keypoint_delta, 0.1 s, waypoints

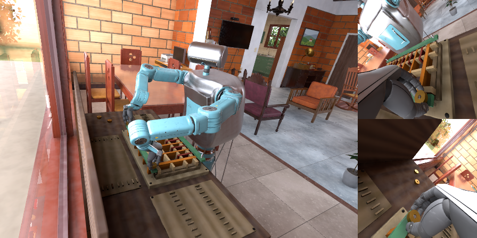R -230 517 1044, 0 100 0, -62 0 79, 23, tips 15 27 124, 24 65 126, 6 65 125. L -42 517 677, -1 100 1, -37 0 -93, 23, tips 15 -28 124, 25 -67 126, 6 -66 126. Base. Camera 586, 5 40 92, 99 -13 0

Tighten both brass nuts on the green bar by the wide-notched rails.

R500500501498500505501500496t500499500i500501500m500501500 L499500501505500502500500495t500501500i500499500m500499500 B500500500
